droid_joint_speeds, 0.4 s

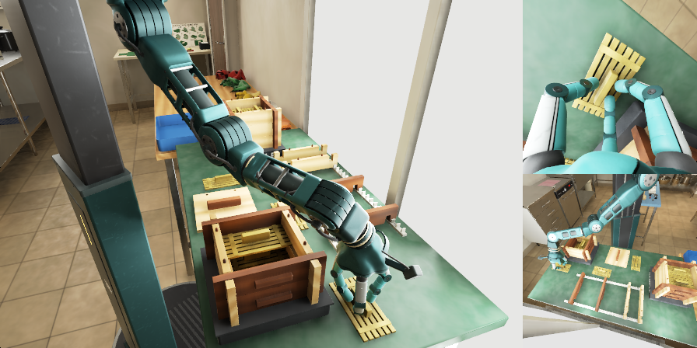R joints 88 47 43 34 -67 109, 152 -589 25, -5 -11 -99, -89 45 0, 26, tips 0 -28 152, 15 9 152, -16 9 152. Torso joints 707. Base. Camera -263 -769 562, 58 64 -50, 73 -68 -2

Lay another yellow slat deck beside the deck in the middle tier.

[0.00, 0.00, 0.00, 0.00, 0.00, 0.00, 1.00, 0.000, 0.088, -0.045, -0.053, -0.030, -0.029, 0.054, -0.032, -0.026, 0.000, 0.000, 0.000, 0.000]
